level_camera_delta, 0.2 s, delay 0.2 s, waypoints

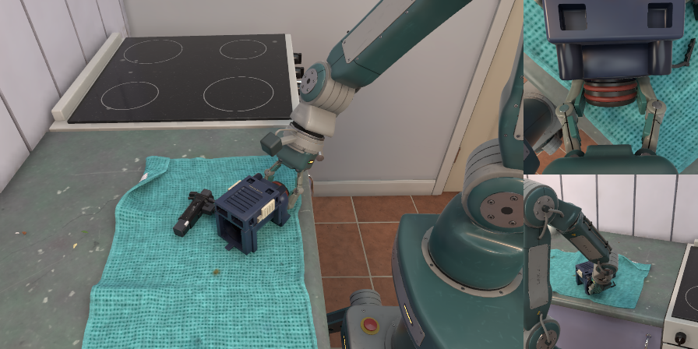R 15 475 495, -41 85 -33, -76 -11 65, 42. Camera 507, -2 65 76, 100 3 0

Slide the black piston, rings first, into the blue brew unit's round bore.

R500500500500499500513
